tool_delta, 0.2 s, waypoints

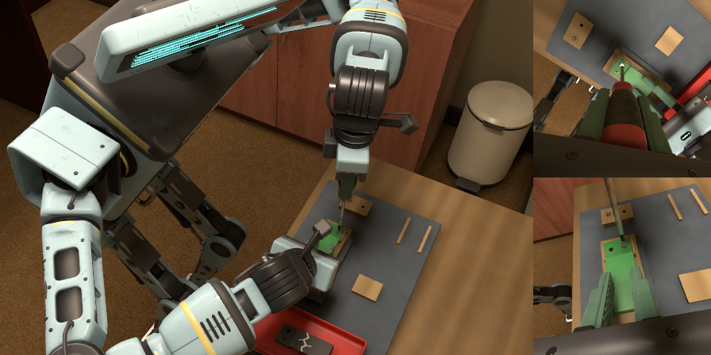R 97 890 567, 40 61 69, 87 -2 -49, 20. L 132 762 614, 0 100 0, -11 0 -99, 29. Base. Camera 1821, 0 77 64, 100 0 0

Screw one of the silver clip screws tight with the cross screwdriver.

R499500501500499500500 L500501499501500459471 B500500500
